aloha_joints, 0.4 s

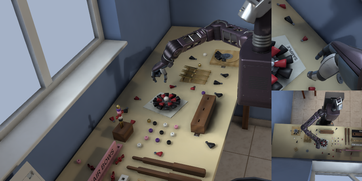R joints 78 51 -84 107 54 -69 57, 536 -166 82, -7 0 -100, 100 7 -7, 24, tips 12 14 105, 12 64 105, 5 37 62, -8 34 55, -18 33 50. Torso joints 628. Base. Camera -41 1184 1021, 39 -73 -55, -91 -39 -13
[1.355, 0.891, -1.462, 1.876, 0.945, -1.212, 0.997, 0.29, 0.012, 0.014, 0.105, 0.012, 0.064, 0.105, 0.005, 0.037, 0.062, -0.008, 0.034, 0.055, -0.018, 0.033, 0.050, 0.628, 0.000, 0.000, 0.000]

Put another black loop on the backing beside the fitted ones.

[1.356, 0.570, -1.453, 1.578, 0.884, -1.208, 0.997, 0.30, 0.012, 0.014, 0.105, 0.012, 0.065, 0.106, 0.005, 0.037, 0.062, -0.008, 0.034, 0.055, -0.018, 0.033, 0.050, 0.628, 0.000, 0.000, 0.000]
